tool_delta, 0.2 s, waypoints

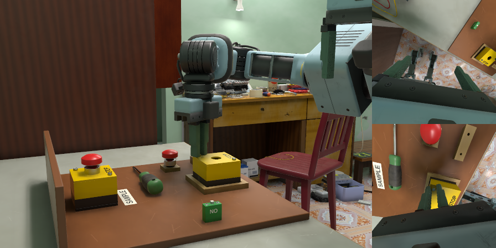R 27 226 867, 0 100 0, 67 0 74, 14. L 267 38 600, 0 100 0, -61 0 79, 110. Base. Camera 312, 0 19 98, 100 1 0

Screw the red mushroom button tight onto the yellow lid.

R500499492500500483500 L500500500 B500500500
